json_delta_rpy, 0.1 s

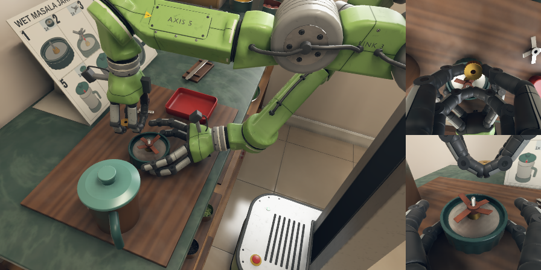R 506 257 41, 90 35 -25, 37 -93 0, 126, tips 19 -73 146, 18 69 147, -18 54 146, -18 -53 146. L 554 256 100, -1 -1 -100, 19 -98 1, 18, tips 19 16 145, 18 -17 145, -18 -4 141, -18 5 141. Base. Camera 262 664 568, 20 -67 -71, -93 -35 7

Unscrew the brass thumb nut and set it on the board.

{"left": {"position": {"x": 16.9, "y": 1.2, "z": -10.7}, "rotation": {"roll": 0.0, "pitch": 0.2, "yaw": -3.9}, "grip": 0.02}}
